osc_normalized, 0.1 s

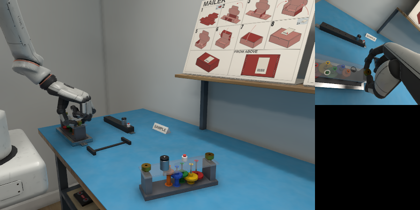R 393 276 74, 6 -2 -100, 94 -35 7, 1, tips 13 49 154, 35 81 157, 9 62 99, -14 58 89, -31 58 80. Base. Camera 93 -605 361, 61 76 -23, 78 -62 -1

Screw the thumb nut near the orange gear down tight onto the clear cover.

[0.000, 0.000, 0.000, 0.000, 0.000, 0.000, 1.00, 0.011, -0.001, 0.001, -0.012, 0.003, 0.001, 0.000, 0.000, 0.000, 0.000, 0.000, 0.000, 0.000, 0.000, 0.000, 0.000, 0.000, 0.000]
